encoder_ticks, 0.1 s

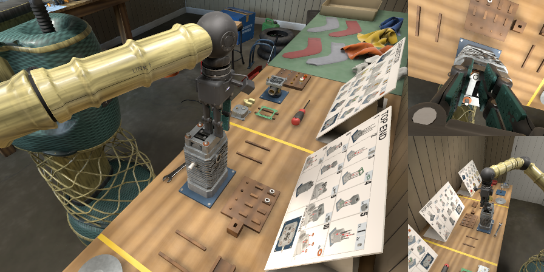R joints 124 43 73 100 -65 -93 -113, 723 -190 236, 0 0 -100, -24 -97 0, 21. Torso joints 463. Base. Camera 877 -678 655, -27 70 -66, 94 33 -4
3457,2541,2881,3182,1304,988,763,21,463,0,0,2048

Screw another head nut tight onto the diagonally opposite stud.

3433,2546,2912,3183,1290,972,506,21,464,0,0,2048
